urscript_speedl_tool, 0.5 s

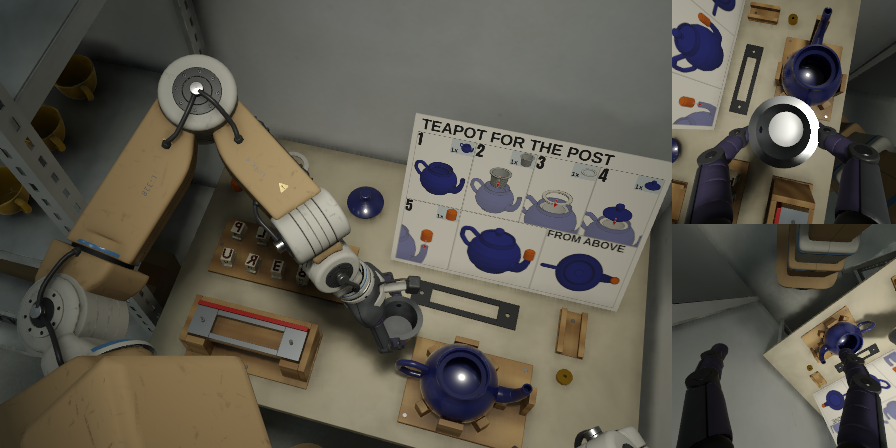R 213 829 83, 0 100 0, -56 0 83, 126, tips 0 -74 146, 0 74 147. L 56 980 372, 42 91 -2, -4 0 -100, 53, tips 0 36 146, 0 -34 147. Base. Camera 1954, -4 87 49, 100 4 0

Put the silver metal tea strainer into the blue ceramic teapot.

speedl(in_tool([-0.001, -0.004, 0.001, 0.00, 0.00, 0.00]), a=5) # right
rq_move(0) # right
set_thumb([0.000, 0.000, 0.000]) # right
set_index([0.000, 0.000, 0.000]) # right
speedl(in_tool([0.081, 0.080, 0.063, 0.00, 0.00, -0.02]), a=5) # left
rq_move(179) # left
set_thumb([0.000, 0.000, 0.000]) # left
set_index([0.000, 0.000, 0.000]) # left
set_base([0.000, 0.000, 0.000])
